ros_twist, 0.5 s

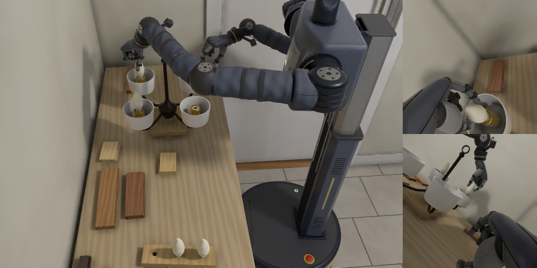R 393 -325 962, 47 24 -85, 76 38 53, 32, tips 15 14 124, 15 79 126, 6 44 74, -10 40 66, -21 39 60. L 653 -147 1062, 0 0 -100, -74 67 0, 6, tips -3 -33 124, 33 -62 125, 6 -45 70, -10 -42 61, -22 -41 56. Base. Camera 390 1093 1894, 2 -72 -69, -100 -3 0

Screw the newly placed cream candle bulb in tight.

right_twist: {linear: {x: 0.000, y: 0.000, z: 0.000}, angular: {x: 0.00, y: 0.00, z: 0.00}}
right_gripper: {position: 0.032}
right_thumb: {thumb_x: 0.000, thumb_y: 0.000, thumb_z: 0.000}
right_index: {index_x: 0.000, index_y: 0.000, index_z: 0.000}
right_middle: {middle_x: 0.000, middle_y: 0.000, middle_z: 0.000}
right_ring: {ring_x: 0.000, ring_y: 0.000, ring_z: 0.000}
right_little: {little_x: 0.000, little_y: 0.000, little_z: 0.000}
left_twist: {linear: {x: 0.000, y: 0.000, z: -0.001}, angular: {x: 0.00, y: 0.00, z: 0.00}}
left_gripper: {position: 0.016}
left_thumb: {thumb_x: 0.036, thumb_y: 0.007, thumb_z: -0.001}
left_index: {index_x: -0.035, index_y: -0.007, index_z: 0.000}
left_middle: {middle_x: 0.000, middle_y: 0.000, middle_z: 0.000}
left_ring: {ring_x: 0.000, ring_y: 0.000, ring_z: 0.000}
left_little: {little_x: 0.000, little_y: 0.000, little_z: 0.000}
cmd_vel: {linear: {x: 0.000, y: 0.000}, angular: {z: 0.000}}
